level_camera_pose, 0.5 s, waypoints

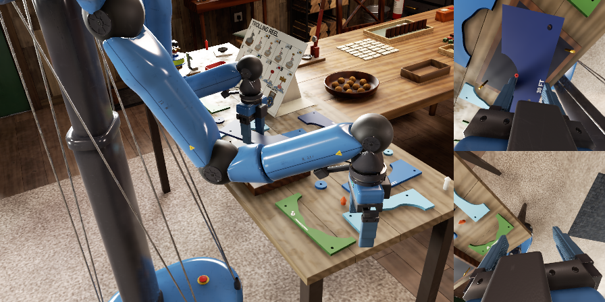R 231 653 690, 0 100 0, -5 0 -100, 94. L 25 706 1172, 0 100 0, -65 0 -76, 56. Base. Camera 830, -4 54 84, 100 8 0
R558663423500600500495500400094 L506677543500600500435500424056 B500500500

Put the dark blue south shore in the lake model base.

R557663423500600500495500400094 L506676543500600500436500424046 B508483494
